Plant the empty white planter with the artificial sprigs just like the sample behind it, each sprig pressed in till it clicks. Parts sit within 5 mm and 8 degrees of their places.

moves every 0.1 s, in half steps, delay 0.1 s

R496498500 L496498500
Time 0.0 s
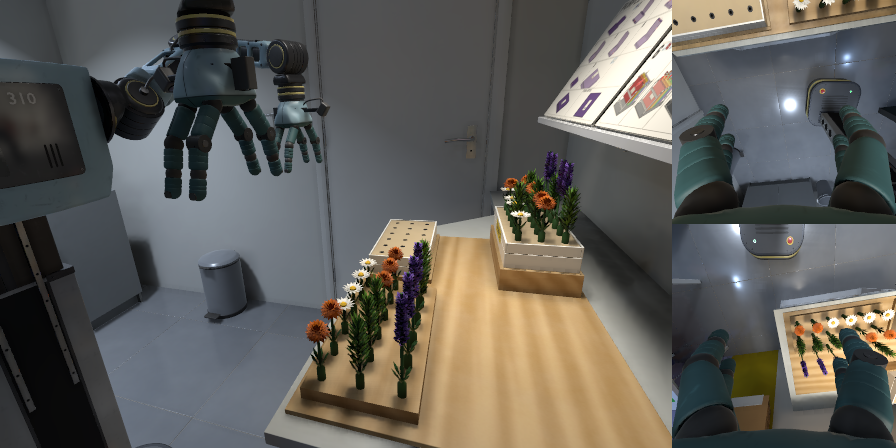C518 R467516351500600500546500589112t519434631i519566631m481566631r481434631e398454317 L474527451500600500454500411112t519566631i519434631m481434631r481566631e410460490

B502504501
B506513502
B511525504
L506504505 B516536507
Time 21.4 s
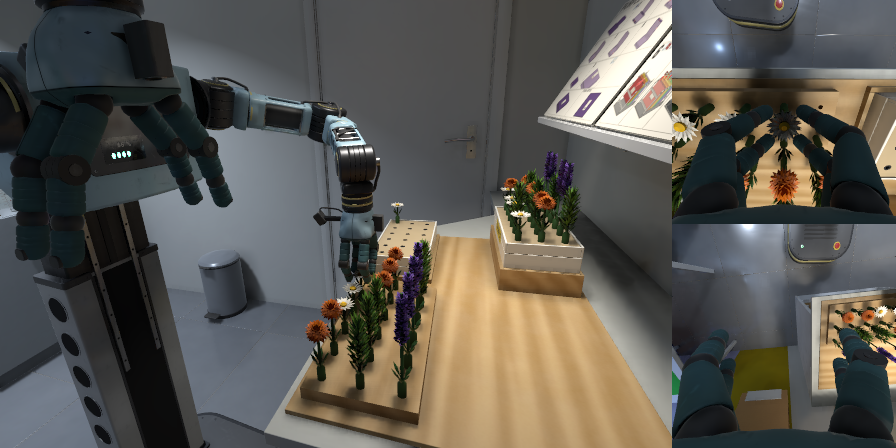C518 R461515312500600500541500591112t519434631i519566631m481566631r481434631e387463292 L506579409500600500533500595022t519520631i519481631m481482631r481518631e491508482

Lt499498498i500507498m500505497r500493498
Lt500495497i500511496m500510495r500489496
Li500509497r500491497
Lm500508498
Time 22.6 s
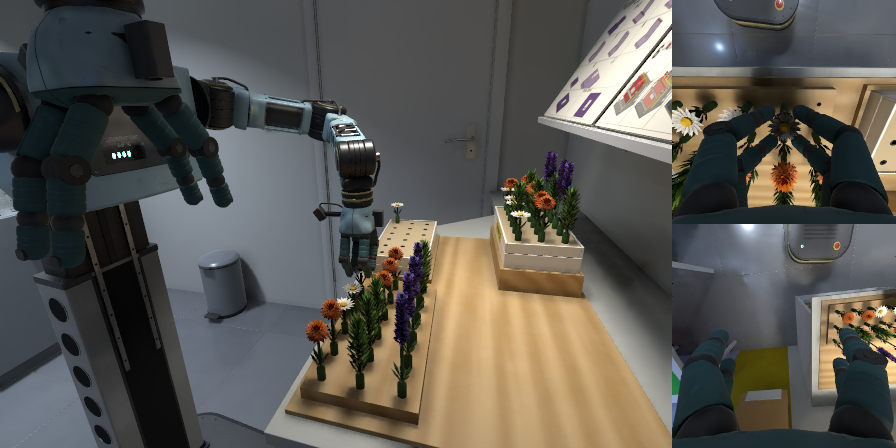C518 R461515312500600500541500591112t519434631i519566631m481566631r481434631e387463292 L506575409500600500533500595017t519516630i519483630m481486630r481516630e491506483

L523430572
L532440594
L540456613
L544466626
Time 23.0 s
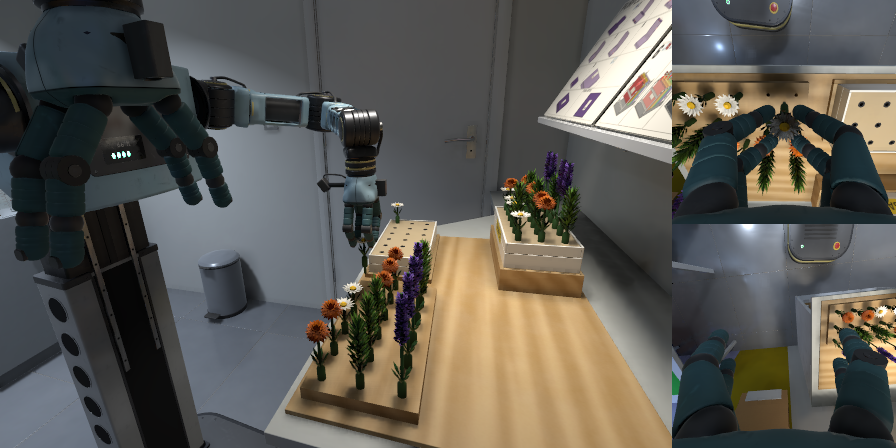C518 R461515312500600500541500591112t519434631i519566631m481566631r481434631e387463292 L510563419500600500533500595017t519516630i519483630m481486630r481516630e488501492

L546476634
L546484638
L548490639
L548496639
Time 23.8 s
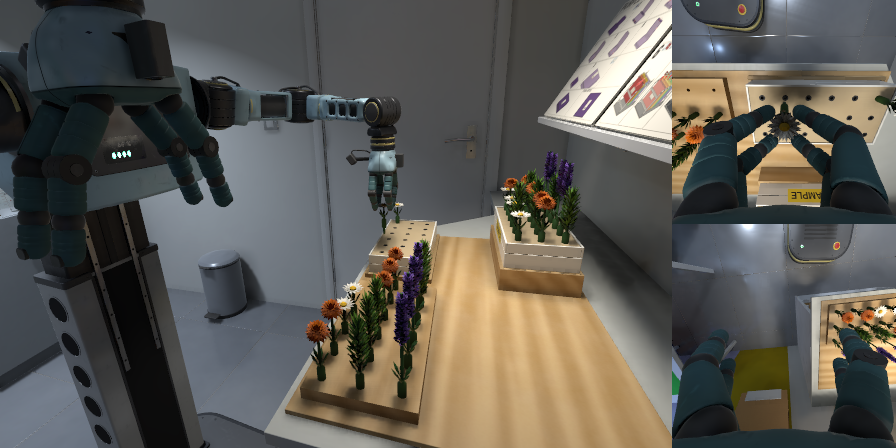C518 R461515313500600500541500591112t519434631i519566631m481566631r481434631e387463292 L526558463500600499533501595017t519516630i519483630m481486630r481516630e470496515

L530504594
L523504572
L514502545
hold
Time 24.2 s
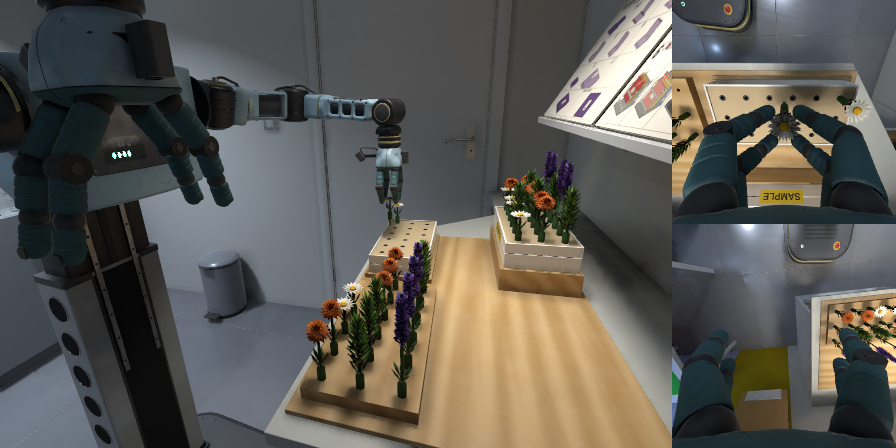C518 R461515313500600500541500591112t519434631i519566631m481566631r481434631e387463292 L532559480500600499533501595017t519516630i519483630m481486630r481516630e466495518

Lm500506498
hold
hold
hold
hold
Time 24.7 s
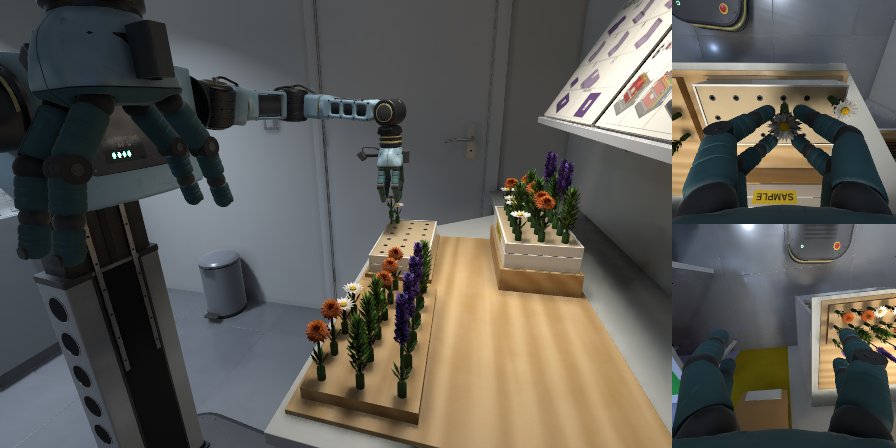C518 R461515313500600500541500591112t519434631i519566631m481566631r481434631e387463292 L533559482500600500533500595018t520517630i519483630m481485630r481516630e465495518

L498498498
hold
L496498497
L496498497
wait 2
L498518500
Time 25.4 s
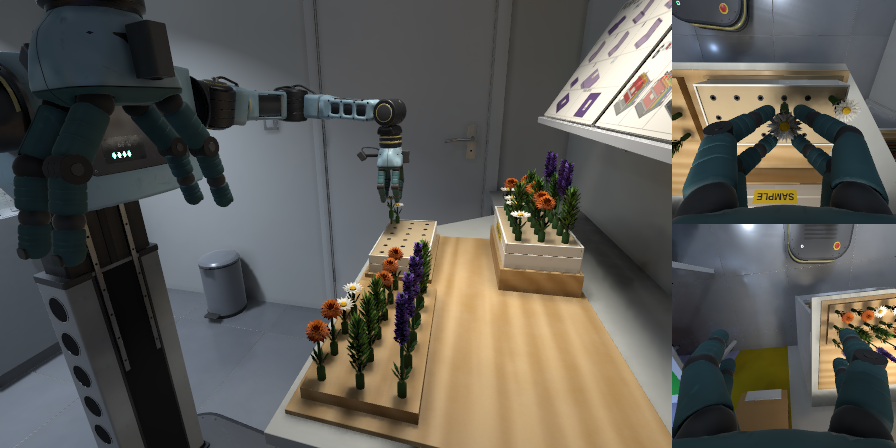C518 R461515313500600500541500591112t519434631i519566631m481566631r481434631e387463292 L533559482500600500533500595018t520517630i519483630m481485630r481516630e466495518

L500534500
L500538500
L498530500t499497499m501507497r501493498
L498522500
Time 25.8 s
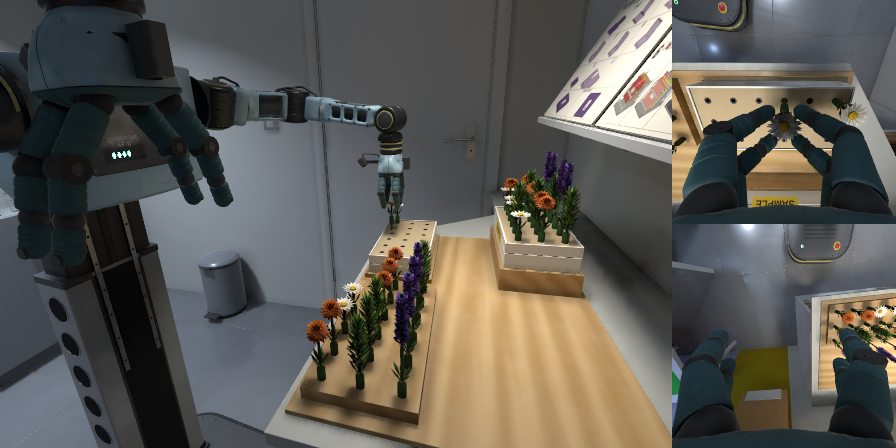C518 R462515313500600500541500591112t519434631i519566631m481566631r481434631e387463292 L533564482500600500533500595018t520517630i519483630m481485630r481516630e466495518

L498518500
L498512500
hold
hold
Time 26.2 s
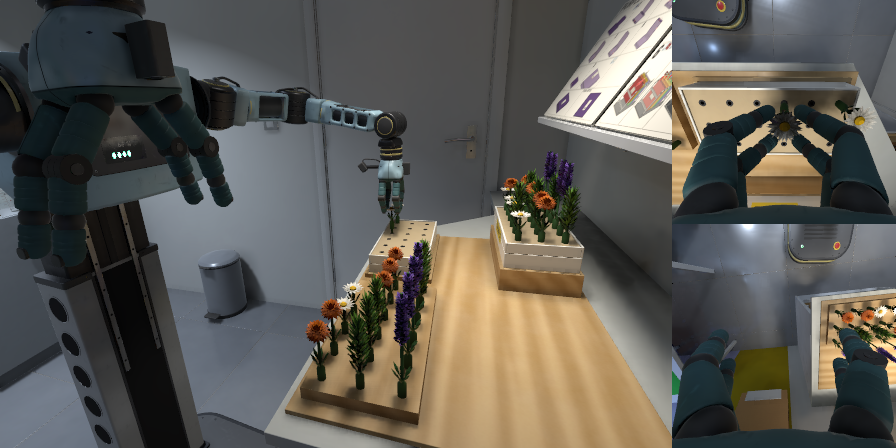C518 R461515313500600500541500591112t519434631i519566631m481566631r481434631e387463292 L533567482500600500533500595018t519518630i519483630m481485630r481517630e467496518

hold
Li501506498m501507497r501493497
hold
L498506500
L498518500
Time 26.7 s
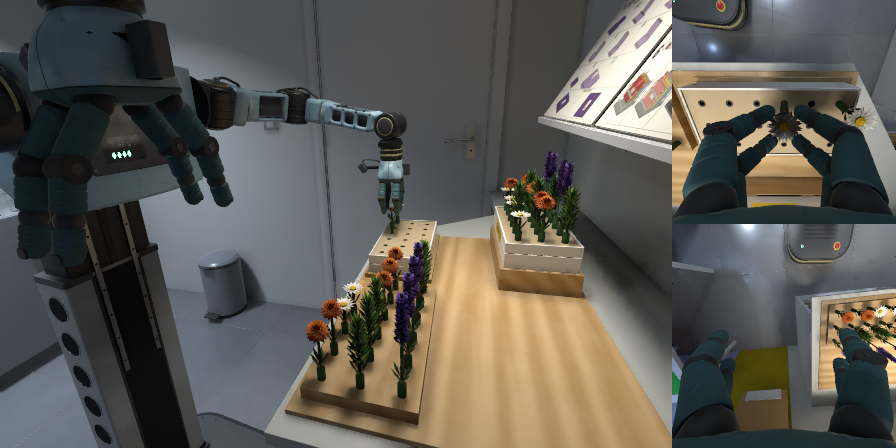C518 R461515313500600500541500591112t519434631i519566631m481566631r481434631e387463292 L533567482500600500533500595018t519518630i519483630m481485630r481517630e467496518

L498526500
L498526500
L498518500
hold
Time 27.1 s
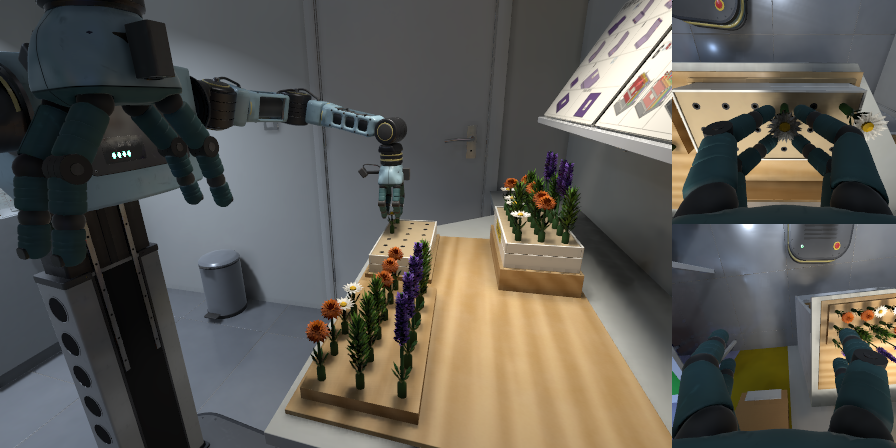C518 R461515313500600500541500591112t519434631i519566631m481566631r481434631e387463292 L533570482500600500533500595018t519518630i519483630m481485629r481517630e467497517

hold
hold
L498502502
L498494500
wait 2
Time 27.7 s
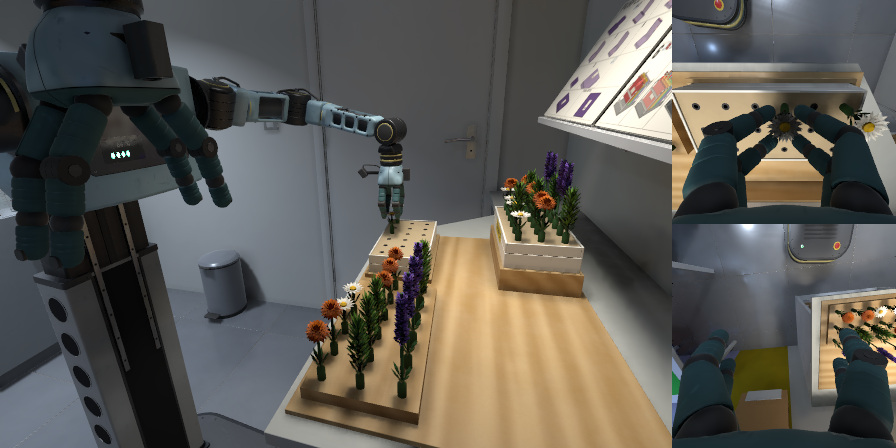C518 R461515312500600500541500591112t519434631i519566631m481566631r481434631e388463292 L533571482500600500533500595018t519518630i519483630m481485629r481517630e467497517

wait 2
Li501506498m501507497r501493498
Li501506498m501507497r501493498
L498494500i501506498m501507497r501493498
L498492500i501506498m501507497r501493498
Li501506498m501507497r501493498
Li501506498m501507498r501493498
L496492499i501506499m501507498r501493498
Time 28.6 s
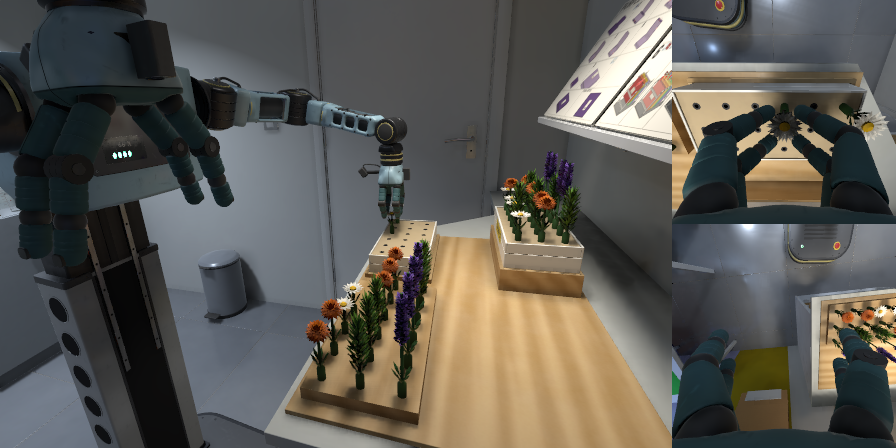C518 R462515313500600500541500591112t519434631i519566631m481566631r481434631e387463292 L533570482500600500533500595018t519518630i519483630m481485630r481517630e467497517

Li501506499m501507498r501493498
Lt499496499i501506498m501508497r501493498
Li501507498m501508497r501493498
L496496499t499498500i501503499m501504499r501496499
L496498499t501500500i500499500m500499500r500500499
L496500499t500502500i500498500m500498500r500502500
L498502500i500498500m500498500
L496486499
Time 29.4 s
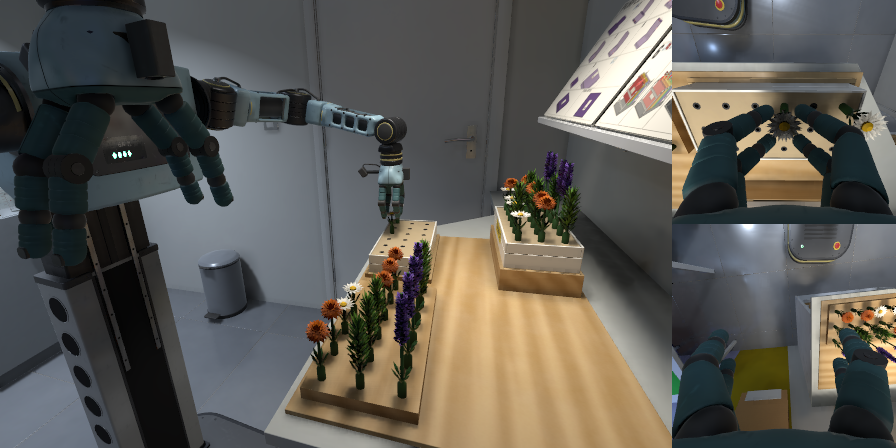C518 R461515313500600500541500591112t519434631i519566631m481566631r481434631e387463292 L533570482500600500533500595021t520519630i519481631m481483630r481518631e467497517

L496456499r500501500
L492434487
L485428463i500499500m500499500r500501500
L473440435t500501500i500498500m500497500r500502500
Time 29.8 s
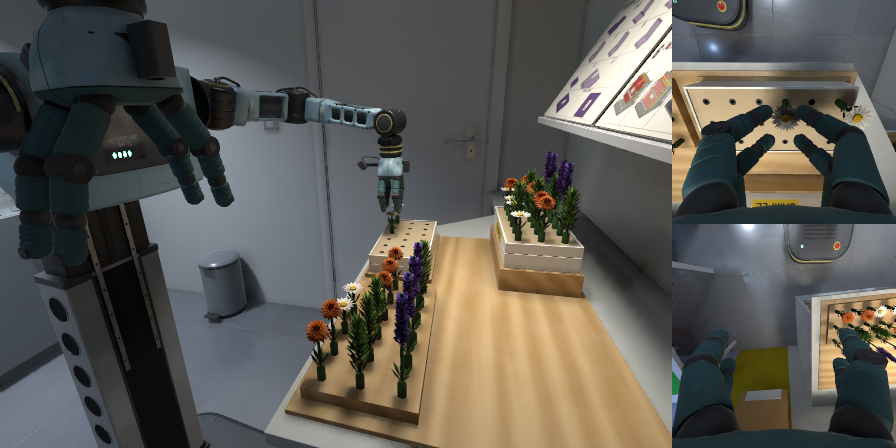C518 R462515313500600500541500591112t519434631i519566631m481566631r481434631e387463292 L533564481500600500533500595023t519520630i519480631m481482630r481519631e466496518

L465458408r500502500
L458476389t499502500r500502500
L454492374i500499500m500498500
L449504367t500501501
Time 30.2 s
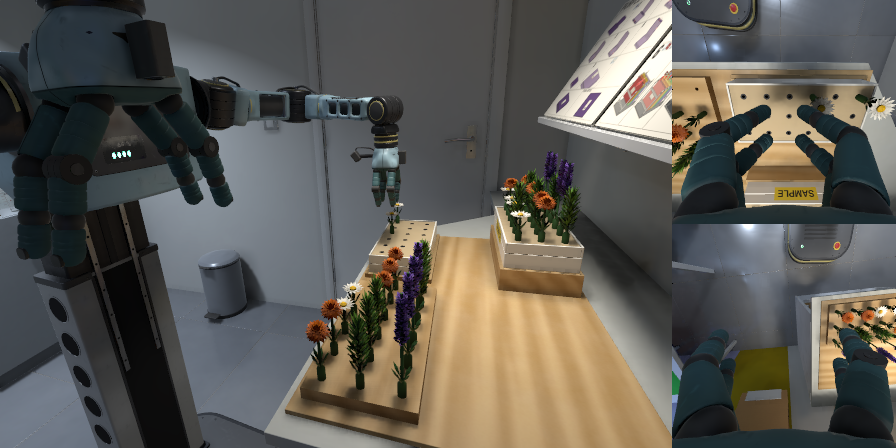C518 R461515313500600500541500591112t519434631i519566631m481566631r481434631e387463292 L527557466501600500533500595026t519521630i519479631m481479630r481521631e468496516

L448512365m500499501e554514450
L446520364e558516440
L448524365e559520432
L448528365
